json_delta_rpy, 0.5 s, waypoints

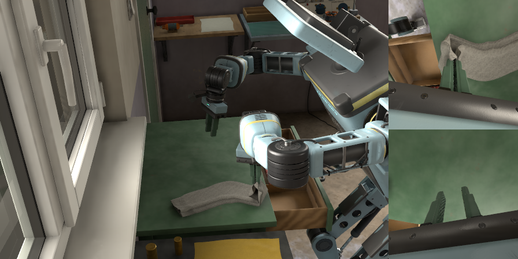R 498 -263 213, 16 6 -98, 33 -94 0, 31. L 397 31 185, -2 0 -100, 91 -42 -2, 3. Base. Camera 683 1229 1058, -7 -87 -49, -99 11 -6

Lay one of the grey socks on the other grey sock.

{"right": {"position": {"x": 0.7, "y": 0.7, "z": 0.1}, "rotation": {"roll": 0.2, "pitch": -0.7, "yaw": -0.3}}, "left": {"position": {"x": 62.1, "y": -23.3, "z": -43.1}, "rotation": {"roll": 1.6, "pitch": 2.4, "yaw": 7.3}, "grip": 0.00}, "base": {"forward": -0.2, "left": -0.2, "turn_left": 0.0}}
